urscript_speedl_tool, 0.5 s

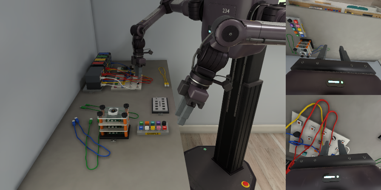R -47 569 1350, -5 100 -7, 52 -4 -86, 29. L 106 391 584, -38 93 0, 0 -1 -100, 40. Base. Camera 640, -1 47 88, 100 3 0

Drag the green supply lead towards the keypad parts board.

speedl(in_tool([-0.004, -0.001, 0.001, -0.12, -0.13, -0.75]), a=5) # right
rq_move(188) # right
speedl(in_tool([0.000, 0.000, 0.000, 0.00, 0.00, 0.00]), a=5) # left
rq_move(162) # left
set_base([0.000, 0.000, 0.000])
